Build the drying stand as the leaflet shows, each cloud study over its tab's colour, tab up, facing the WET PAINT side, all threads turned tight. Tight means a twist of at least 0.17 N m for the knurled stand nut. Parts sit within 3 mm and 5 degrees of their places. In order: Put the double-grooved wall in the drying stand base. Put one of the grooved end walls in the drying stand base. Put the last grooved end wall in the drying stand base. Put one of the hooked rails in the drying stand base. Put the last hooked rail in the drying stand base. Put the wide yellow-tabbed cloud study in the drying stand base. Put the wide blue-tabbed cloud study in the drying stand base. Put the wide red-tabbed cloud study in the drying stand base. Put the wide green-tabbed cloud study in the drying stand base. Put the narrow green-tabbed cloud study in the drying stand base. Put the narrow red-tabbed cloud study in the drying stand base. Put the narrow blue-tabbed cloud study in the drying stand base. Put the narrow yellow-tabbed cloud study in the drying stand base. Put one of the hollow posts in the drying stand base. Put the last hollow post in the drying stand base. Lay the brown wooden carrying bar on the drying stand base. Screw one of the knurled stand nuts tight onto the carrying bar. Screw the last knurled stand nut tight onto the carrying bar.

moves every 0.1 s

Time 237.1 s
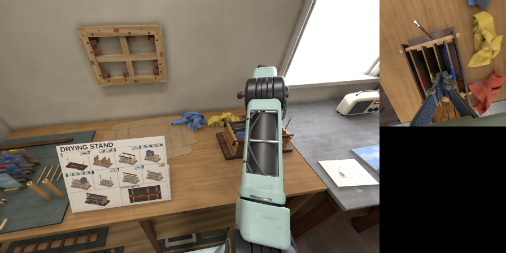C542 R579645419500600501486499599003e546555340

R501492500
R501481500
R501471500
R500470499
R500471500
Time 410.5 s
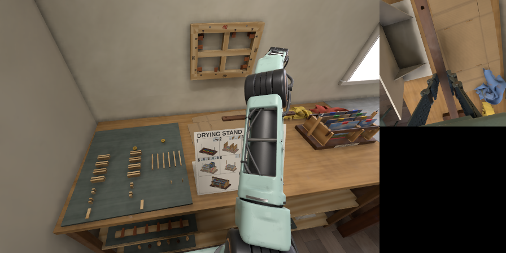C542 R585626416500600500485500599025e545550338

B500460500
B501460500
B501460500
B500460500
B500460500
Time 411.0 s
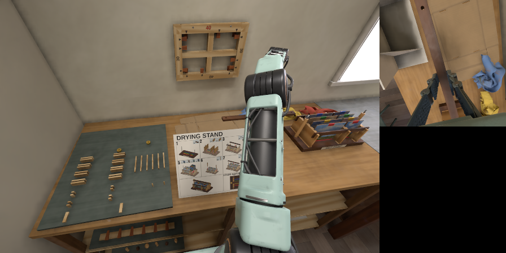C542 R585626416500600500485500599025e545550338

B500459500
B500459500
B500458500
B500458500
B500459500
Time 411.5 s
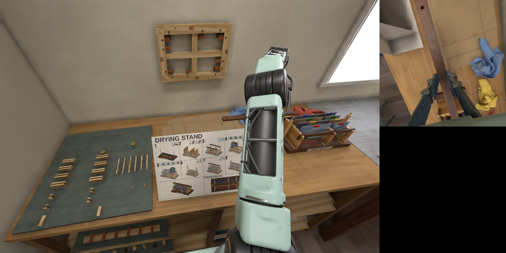C542 R585626416500600500485500599025e543550338

B500459500
B500460500
B500460500
B500460501
B500461501
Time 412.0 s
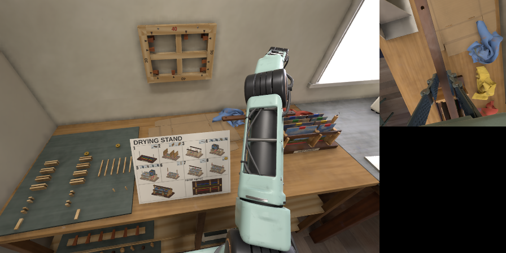C542 R585626416500600500485500599025e543550338

B500462500
B500462499
B500464500
B500464500
B500465500
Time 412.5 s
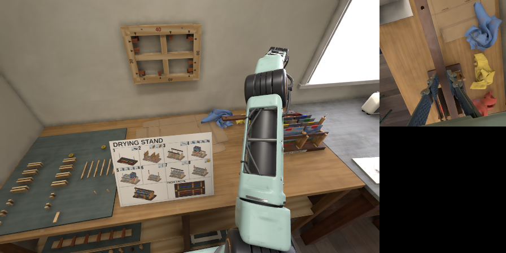C542 R585626416500600500485500599025e543550338

B500466500
B500467500
B500468500
B500469500
B500470500
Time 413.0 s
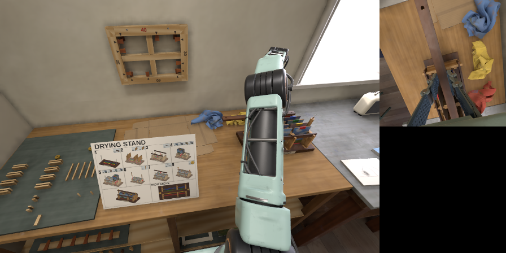C542 R585626416500600500485500599025e544550338

B500472500
B500474500
B500475500
B500476500
B500477500
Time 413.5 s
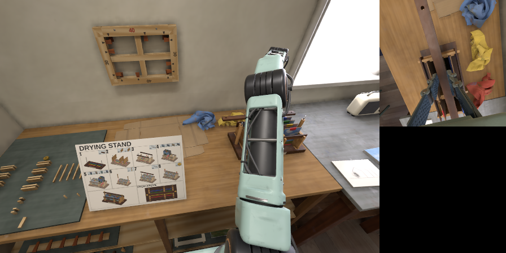C542 R585626416500600500485500599025e544550338

B500479500
B500481500
B500483500
B500485500
B500486500
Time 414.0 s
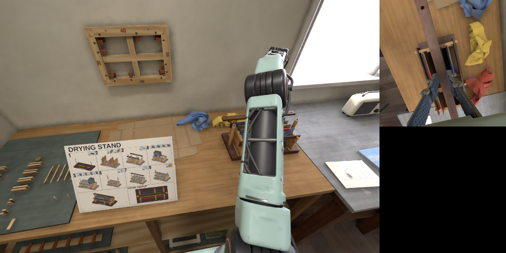C542 R585626416500600500485500599025e544550338

B500487500
B500489500
B500491500
B500493500
B500495500
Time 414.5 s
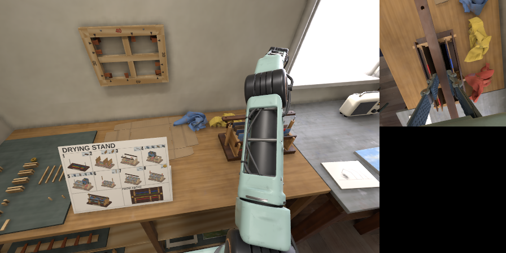C542 R585626416500600500485500599025e545550338

B500496500
hold
hold
hold
hold
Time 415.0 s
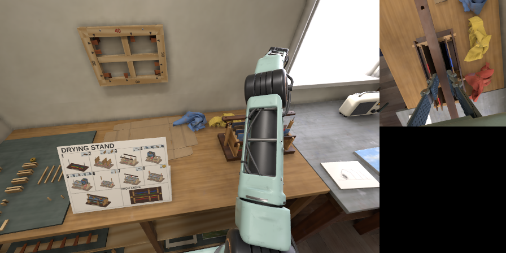C542 R585626416500600500485500599025e545550338

hold
R505487499
R509475499
R513473498501501501500
R514482497
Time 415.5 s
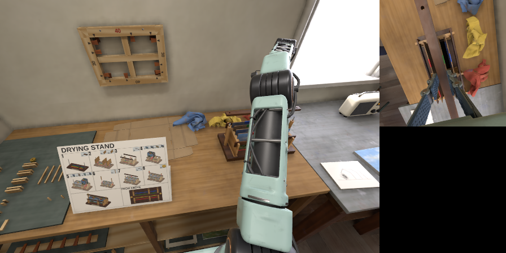C542 R589617415499600501486499599025e548550337

R511502498
R506522500
R502531501
R500527500
R500515500
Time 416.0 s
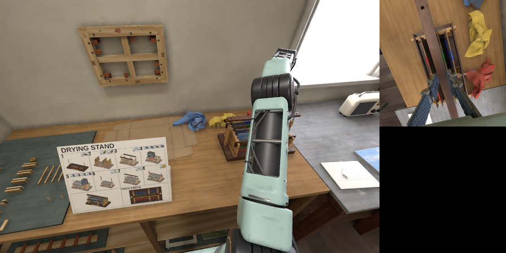C542 R591628415499600500486500599025e550552338

R500504500
hold
hold
R499503500500500499500
R499507499500500498500
R499509499500500498500
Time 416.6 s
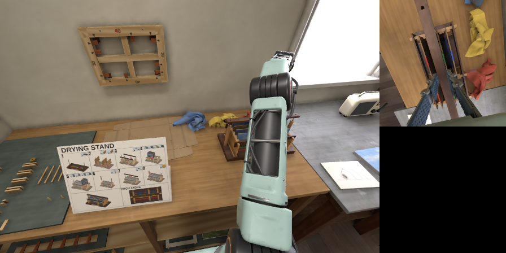C542 R591630415500600500486500599025e548552338

R500509500
R500512500
R500513500
R500508500
hold
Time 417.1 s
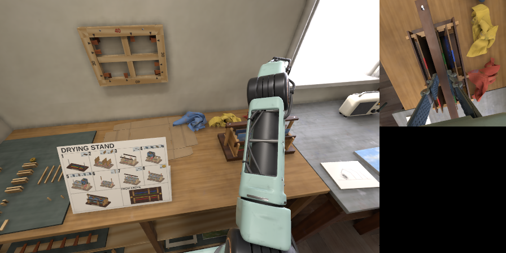C542 R591635415502600501486500599025e547552339

hold
hold
R500504500
R500508500
hold
R499505500
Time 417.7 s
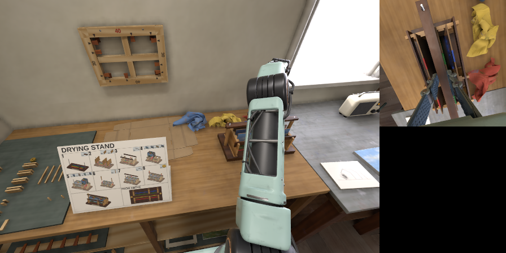C542 R591636415502600501486499599025e548553339

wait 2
R499493500
R499482500
R500473500
R500473499
R500484500
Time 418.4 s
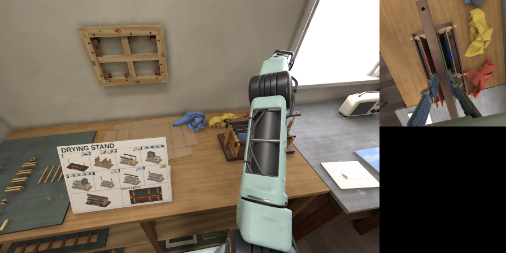C542 R591627415501600501486499599025e548551338

hold
hold
hold
R501504500500500501500
R501509500
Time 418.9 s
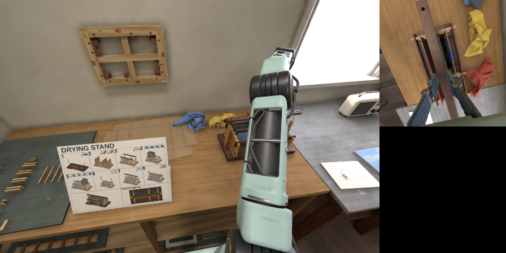C542 R591626415501600501486500599025e549551338

R501511500500500502500
R500510500
R501509500
R500510500
R500511500
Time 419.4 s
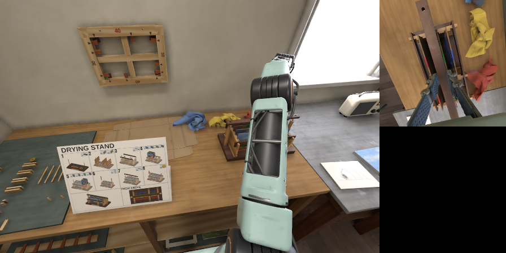C542 R591632415499600501486499599025e550553338

R500512500
R500508500
hold
hold
hold
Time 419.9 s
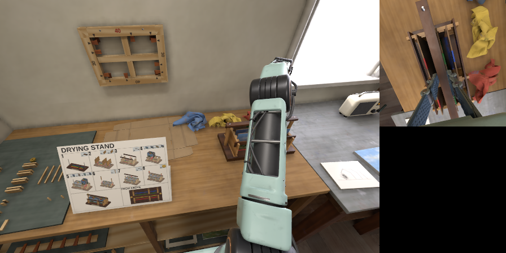C542 R591636415499600501486499599025e549553339

R500504500
R500507500
R500506500
hold
hold
hold
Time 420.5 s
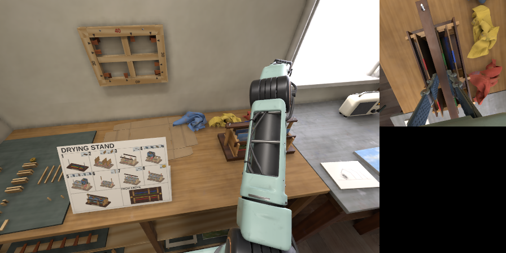C542 R591638415498600500486499599025e550554339

R500500500500500500521
hold
hold
hold
hold
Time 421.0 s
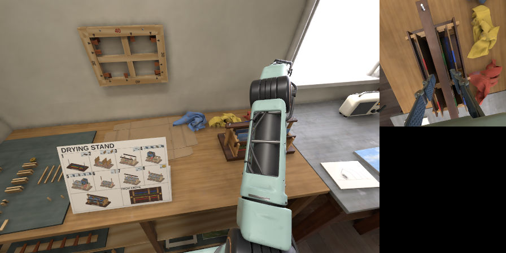C542 R591638415498600500486499599046e550554339

hold
R499490500
R499473500
R490463499500497500500
R475465498500492500500
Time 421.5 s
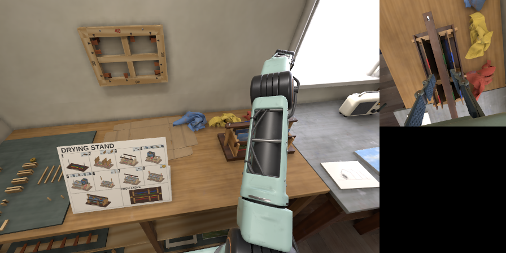C542 R588626415498600501483499599046e549551338

R459475499500488500500
R451487498499486499500
R449497497499485499500
R448503498500484500500
R449506498500484500500
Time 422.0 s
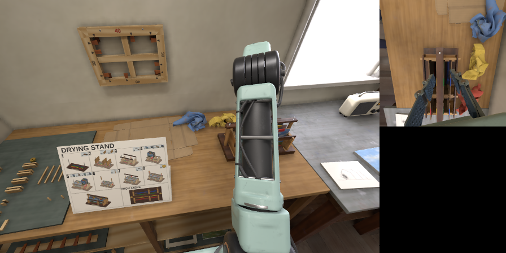C542 R562622414499600501457499590046e534538333

R448508498500484500500
R448510498500485500500e474493495
R449512498500485500500e475496496
R450514498499485500500e478498497
R451517498499485501500e481500498
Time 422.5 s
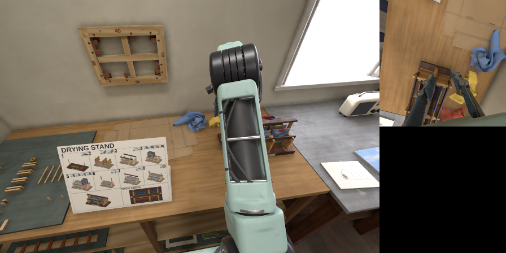C542 R534629412500600500433500574046e520534329

R453522498500486501500
R456527497500487500500
R464531498500489500500
R476534499500493500500
R488527500500496500500
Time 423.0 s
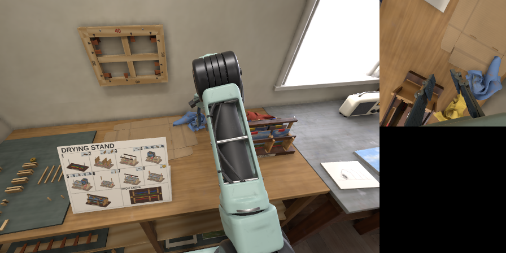C542 R516645411500600500420500560046e512538331

R494514500
R499502500501500501500
hold
hold
hold
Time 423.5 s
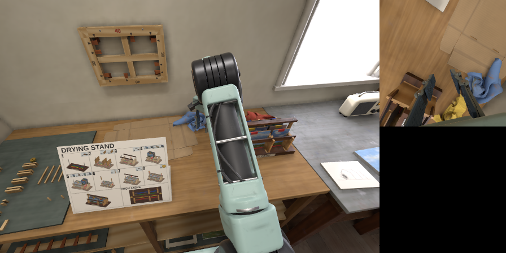C542 R515646411499600500419499559046e511539332

B500502500
B500505500
B500507500
B500509500
B500511500
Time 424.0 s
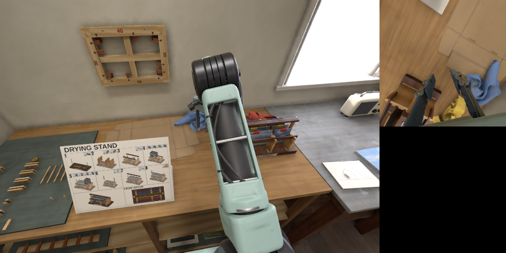C542 R515646411499600500419499559046e512539332

B500514500
B500516500
B500518500
B499520500
B499522500
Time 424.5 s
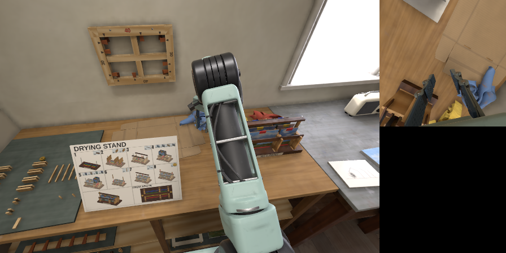C542 R515646411499600500419499559046e513539332

B500523500
B500525500
B500528500
B500529500
B500531500
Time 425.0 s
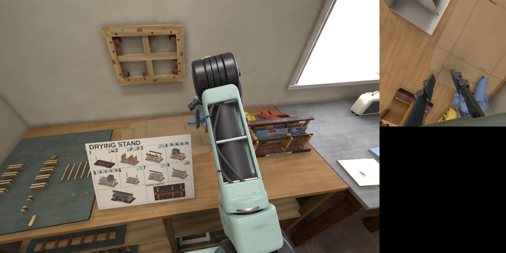C542 R515646412499600500419499559046e513539332

B499532500
B499534500
B500534500
B500536500
B500537500
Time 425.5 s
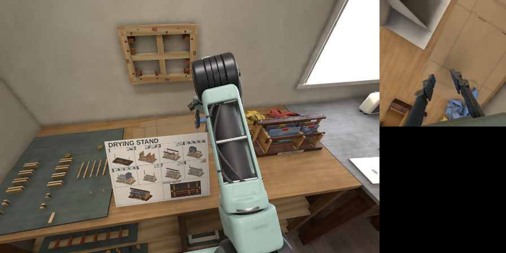C542 R515646411499600500419499559046e513539332

B500538500
B499539500
B499539500
B500540500
B500541500
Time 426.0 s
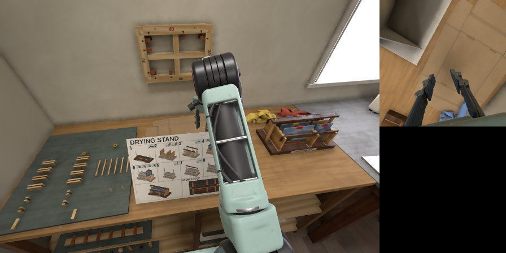C542 R515646412499600500419499559046e514539332

B500540500
B499540500
B499540500
B500541500
B500541500
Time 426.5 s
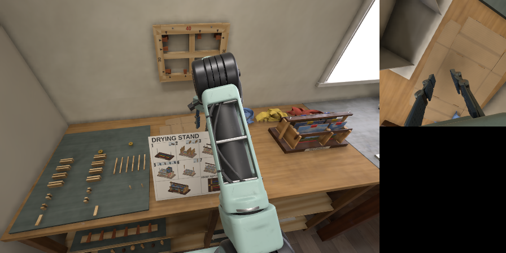C542 R515646412499600500419499559046e514539332

B500540499
B499539499
B499539500
B500539500
B500537500
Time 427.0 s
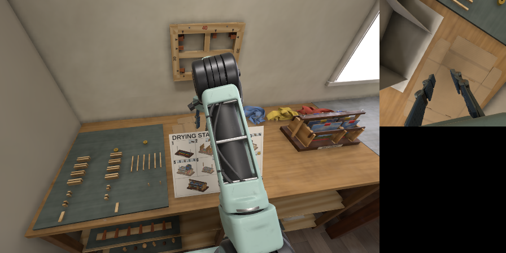C542 R515646412499600500419499559046e514539332

B500535500
B499535500
B499534500
B500532500
B500530500
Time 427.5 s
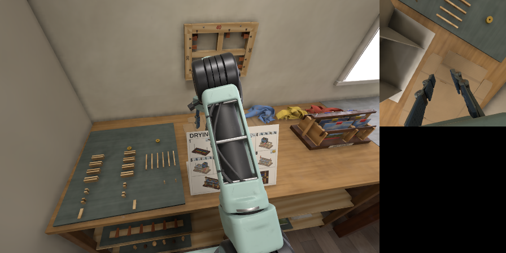C542 R515646412499600500419499559046e513539332

B500530500
B500528500
B500526500
B499524500
B499521500
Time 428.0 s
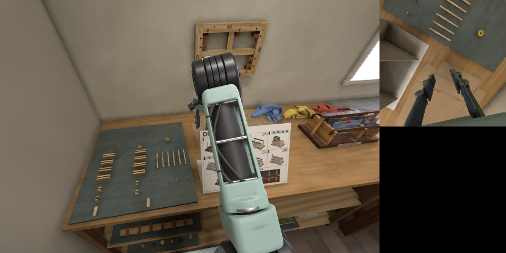C542 R515646411499600500419499559046e513539332

B500520500
B500518500
B500516500
B500513500
B500511500
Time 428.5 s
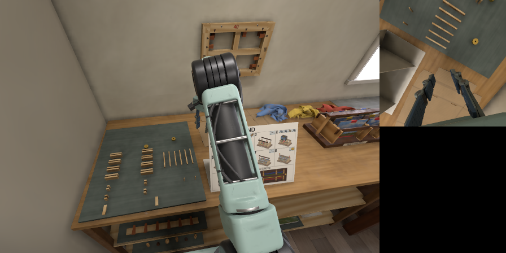C542 R515646412499600500419499559046e512539332

B500509500
B500507500
B500504500
hold
hold
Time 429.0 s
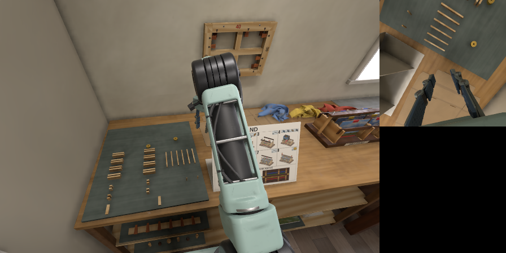C542 R515646411499600500419499559046e512539332

hold
hold
R484504499500495500500
R468509498500491500500
R456513498500488500500
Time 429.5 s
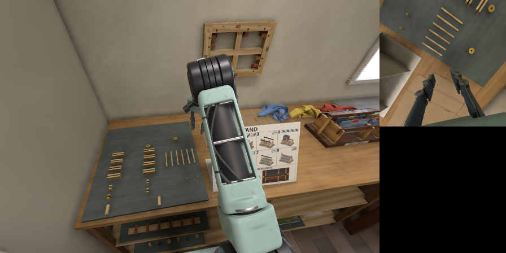C542 R506649411499600500415499552046e509540332

R452514498500486500500
R452514498500486500500
R452514497500486500500
R451513497500485500500
R451513497500485500500
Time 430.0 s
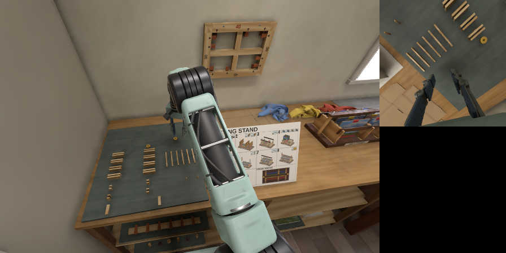C542 R480656410500600500404500527046e498546333

R452514498500486500500
R452514498500487500500
R452514497500486501500
R451514497500486501500
R453514498500486500500
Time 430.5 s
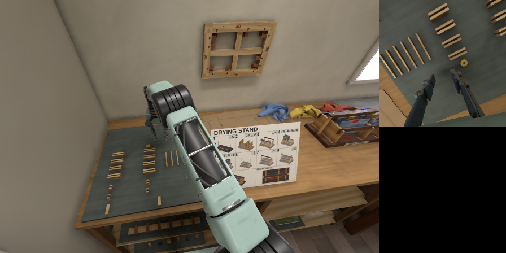C542 R454663408500600499400500501046e487559334

R453513498501486500500
R458512498501488501500
R466509498500490501500
R481506499
R494502500
